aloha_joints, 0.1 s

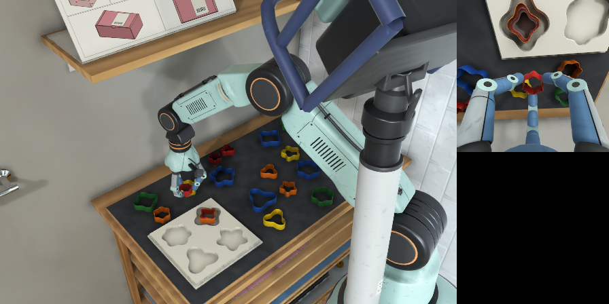R joints -13 44 79 -2 52 -42, 579 131 943, 1 0 -100, 56 83 0, 37, tips 0 -26 146, 23 13 147, -24 13 147. Torso joints 312. Base. Camera -254 628 1823, 62 -49 -62, -64 -77 -3
[-0.222, 0.771, 1.382, -0.027, 0.899, -0.741, 0.26, 0.000, -0.026, 0.146, 0.023, 0.013, 0.147, -0.024, 0.013, 0.147, 0.312, 0.000, 0.000, 0.000]

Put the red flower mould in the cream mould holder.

[-0.299, 0.717, 1.499, -0.032, 0.836, -0.687, 0.16, 0.000, -0.023, 0.146, 0.018, 0.011, 0.145, -0.019, 0.011, 0.145, 0.312, 0.000, 0.000, 0.000]
